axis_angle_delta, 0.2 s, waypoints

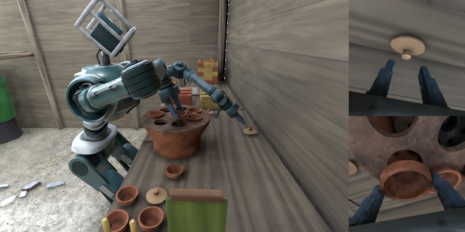R 363 -102 229, 38 -8 -92, 18 98 -1, 77. L 708 150 79, 71 0 -71, 0 100 0, 40. Base. Camera 429 -852 527, -10 92 -38, 99 9 -5

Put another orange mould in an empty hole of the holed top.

right position: -0.1 0.2 0.0; rotation: 0.92 -0.11 0.37 0.2; gripper: 6.7
left position: 0.0 -0.1 -0.1; rotation: -0.66 -0.69 -0.30 0.6
base: 0.0 0.0 0.0
